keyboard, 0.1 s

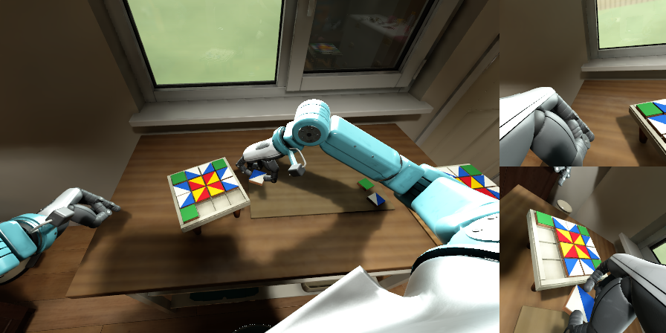R 22 420 347, 2 100 -1, -92 3 40, 20, tips 17 22 107, 17 70 108, 7 45 62. L -312 399 237, 41 83 37, 62 4 -79, 0, tips 21 -44 80, 18 -47 124, 6 -43 74. Base. Head -28 47. Camera 1337, 0 73 68, 100 0 0

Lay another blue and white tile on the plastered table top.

R> a22 r1 s13 q8 x15
